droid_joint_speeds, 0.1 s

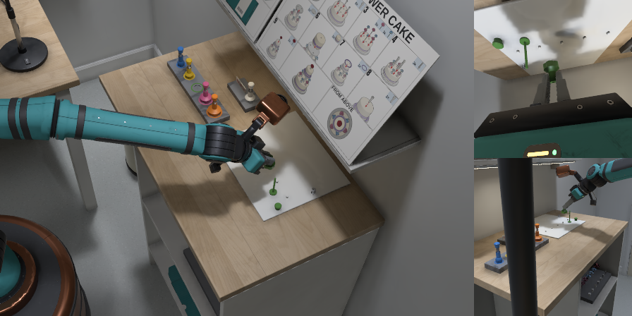R joints 25 9 96 32 38 -47, 834 -285 107, 70 3 -71, -5 100 0, 13. Camera 226 -1099 1415, 33 52 -79, 87 -48 4

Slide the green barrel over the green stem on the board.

[0.12, 0.07, -0.11, 0.06, 0.09, -0.12, 1.00]
